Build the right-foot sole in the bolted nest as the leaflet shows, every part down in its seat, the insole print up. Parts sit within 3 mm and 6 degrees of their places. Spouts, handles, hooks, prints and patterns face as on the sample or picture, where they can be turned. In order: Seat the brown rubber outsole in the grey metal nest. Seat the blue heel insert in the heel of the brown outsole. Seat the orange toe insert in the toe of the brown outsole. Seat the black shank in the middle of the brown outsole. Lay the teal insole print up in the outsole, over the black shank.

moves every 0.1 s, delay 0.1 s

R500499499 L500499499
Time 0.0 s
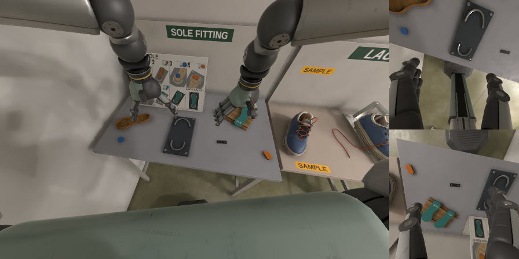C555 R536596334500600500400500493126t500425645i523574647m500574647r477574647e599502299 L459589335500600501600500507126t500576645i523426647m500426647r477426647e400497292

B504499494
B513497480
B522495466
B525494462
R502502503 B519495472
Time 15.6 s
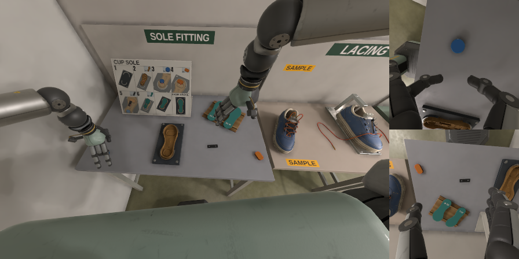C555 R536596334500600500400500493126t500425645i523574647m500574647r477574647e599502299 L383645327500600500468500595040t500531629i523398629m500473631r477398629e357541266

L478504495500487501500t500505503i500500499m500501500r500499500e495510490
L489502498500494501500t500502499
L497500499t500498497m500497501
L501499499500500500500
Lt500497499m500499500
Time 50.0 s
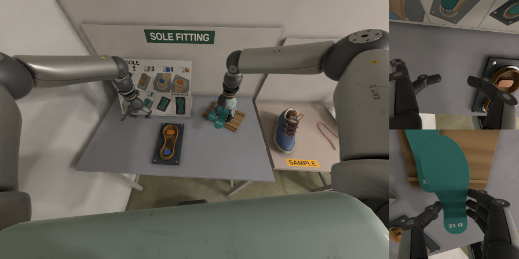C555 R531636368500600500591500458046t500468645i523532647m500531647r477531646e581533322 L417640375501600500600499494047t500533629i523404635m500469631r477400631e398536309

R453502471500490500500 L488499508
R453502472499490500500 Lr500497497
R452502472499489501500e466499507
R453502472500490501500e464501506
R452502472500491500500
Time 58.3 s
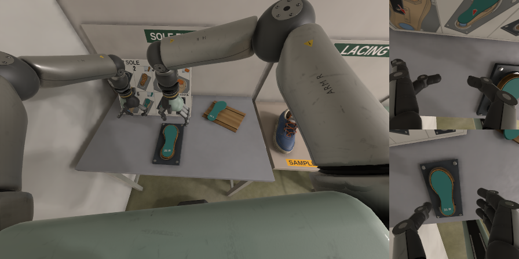C555 R473620351500600500599500488090t500446645i523553647m500553647r477553647e538523322 L414641377500600500600500494047t500533629i523404635m500469631r477400631e399537309

done
